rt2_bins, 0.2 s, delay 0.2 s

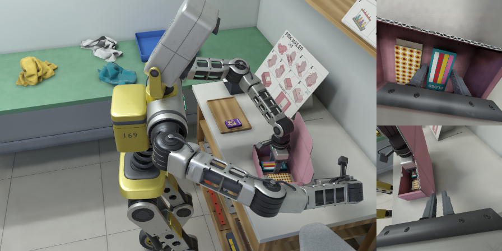R 576 -181 140, 1 74 -68, 100 0 1, 14. L 484 21 16, -1 0 -100, 2 100 0, 56. Base. Camera 33 -965 1121, 7 75 -66, 100 -9 0

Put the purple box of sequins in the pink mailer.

0 128 128 128 128 128 128 222 126 134 162 128 128 128 125 128 128 128
